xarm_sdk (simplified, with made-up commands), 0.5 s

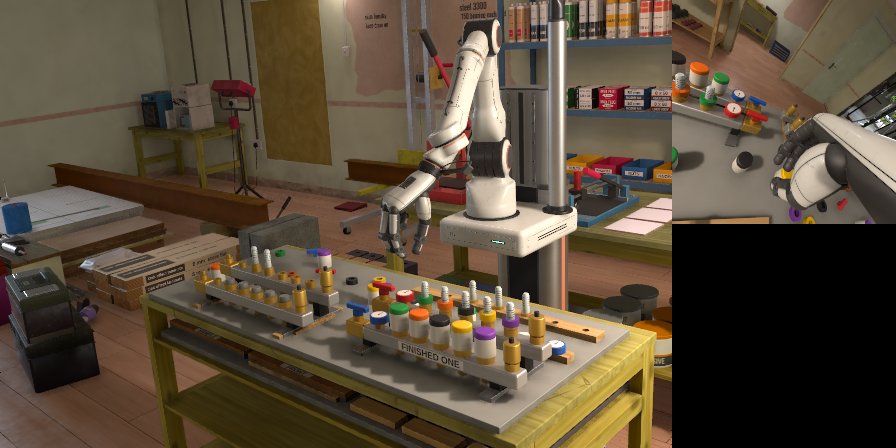R 566 96 169, 1 -2 -100, 92 -39 2, 20, tips 21 46 176, 34 87 178, 9 87 178, -14 57 94, -30 55 85. Base. Camera 1916 1269 742, -66 -70 -27, -71 70 -8
arm.set_servo_cartesian([566.1, 96.5, 168.8, 179.1, 0.6, 67.0])
arm.set_gripper_position(123)
arm.move_thumb(21.4, 46.2, 176.3)
arm.move_index(33.7, 87.3, 178.1)
arm.move_middle(8.9, 87.2, 177.7)
arm.move_ring(-14.0, 56.9, 93.7)
arm.move_little(-30.1, 55.1, 84.7)
base.move(0.0, 0.0, 0.0)

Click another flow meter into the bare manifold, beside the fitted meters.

arm.set_servo_cartesian([507.4, 202.3, 143.2, 180.1, -0.1, 76.7])
arm.move_thumb(21.4, 46.3, 176.3)
arm.move_index(34.0, 87.0, 177.7)
arm.move_middle(8.7, 87.1, 177.3)
arm.move_ring(-14.1, 57.1, 93.0)
arm.move_little(-29.7, 55.0, 84.8)
